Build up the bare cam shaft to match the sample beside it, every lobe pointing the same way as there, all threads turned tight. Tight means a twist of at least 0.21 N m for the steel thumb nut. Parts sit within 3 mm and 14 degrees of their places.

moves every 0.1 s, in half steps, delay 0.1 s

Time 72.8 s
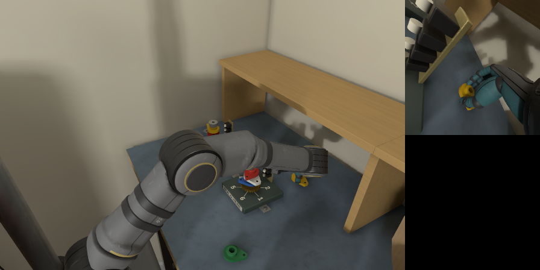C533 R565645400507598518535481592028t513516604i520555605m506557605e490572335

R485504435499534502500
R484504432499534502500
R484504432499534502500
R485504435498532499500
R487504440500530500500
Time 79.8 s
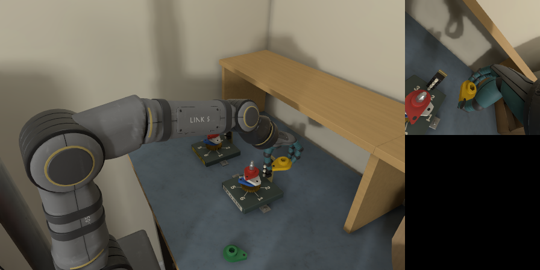C533 R543612381511599508597487522049t513507604i521568606m505569605e453554321

R465498526507586509500
R465504526504586511500
R467510527504586511500
R467512525502586512500
R471516522500584511500
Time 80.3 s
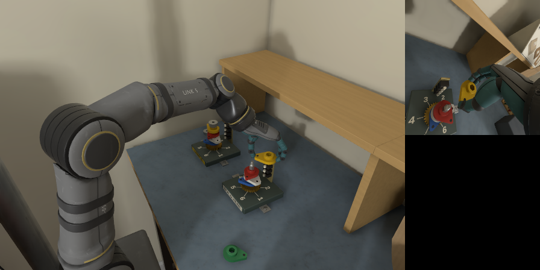C533 R535612386509599506591494459049t513507604i521568606m505569605e460557331

R473516521497578512500
R479514519496570509500
R482512516494558508500
R486510512495546507500
R491508507496534505500
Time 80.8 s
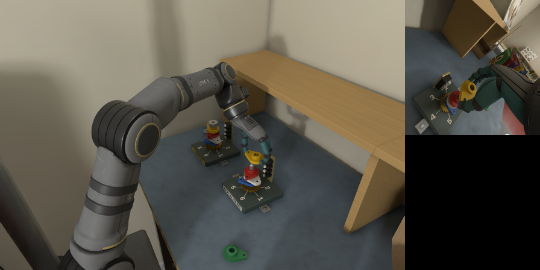C533 R529615391503600500558498418049t513507604i521568606m505569605e470564345

R496504505497524503500
R497502503498514504500
R499500502499508502500
hold
R501500498t501513499i498493499m501493499
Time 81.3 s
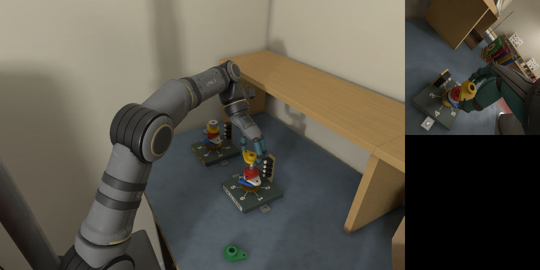C533 R528616392501600498545498411049t513507604i521568606m505569605e472567348

hold
hold
R502500496
R502502496500502500500
R504508495
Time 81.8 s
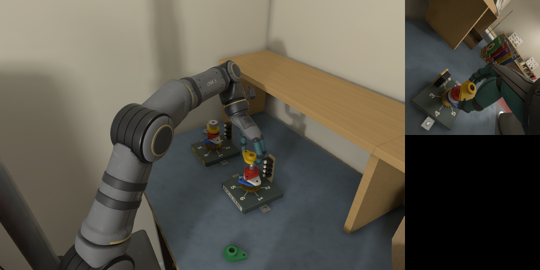C533 R528616392501600498545498411049t513507604i520568605m506569605e472567348

R503512497
R503516497
R501516498
R501518498
R501518498
